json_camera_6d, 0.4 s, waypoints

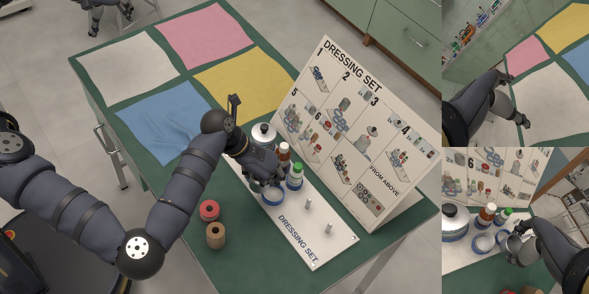R 97 72 1146, 0 58 82, 98 17 -11, 45, tips 15 17 124, 24 77 125, 7 77 126, -10 43 56, -22 42 51. L -323 -361 1382, 0 58 82, -79 50 -35, 96, tips 15 12 123, 21 -106 124, 4 -106 125, -13 -107 122, -28 -104 102. Base. Camera 1895, 0 -58 -82
{"right": {"position": [0.097, 0.072, 1.146], "rotation": [0.205, -0.800, 0.565, 0.979, 0.169, -0.115], "gripper": 0.045, "thumb": [0.015, 0.017, 0.124], "index": [0.024, 0.077, 0.125], "middle": [0.007, 0.077, 0.126], "ring": [-0.010, 0.043, 0.056], "little": [-0.022, 0.042, 0.051]}, "left": {"position": [-0.323, -0.361, 1.382], "rotation": [0.614, 0.643, -0.458, -0.790, 0.502, -0.353], "gripper": 0.096, "thumb": [0.015, 0.012, 0.123], "index": [0.021, -0.106, 0.124], "middle": [0.004, -0.106, 0.125], "ring": [-0.013, -0.107, 0.122], "little": [-0.028, -0.104, 0.102]}, "base": [0.000, 0.000, 0.000]}

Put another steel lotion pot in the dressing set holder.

{"right": {"position": [0.132, 0.083, 1.156], "rotation": [0.244, -0.794, 0.557, 0.970, 0.196, -0.146], "gripper": 0.030, "thumb": [0.015, 0.033, 0.121], "index": [0.023, 0.068, 0.124], "middle": [0.006, 0.067, 0.123], "ring": [-0.011, 0.043, 0.056], "little": [-0.022, 0.042, 0.051]}, "left": {"position": [-0.323, -0.361, 1.382], "rotation": [0.614, 0.643, -0.458, -0.789, 0.502, -0.353], "gripper": 0.096, "thumb": [0.015, 0.012, 0.123], "index": [0.021, -0.106, 0.124], "middle": [0.004, -0.106, 0.125], "ring": [-0.013, -0.107, 0.122], "little": [-0.028, -0.104, 0.102]}, "base": [0.000, 0.000, 0.000]}
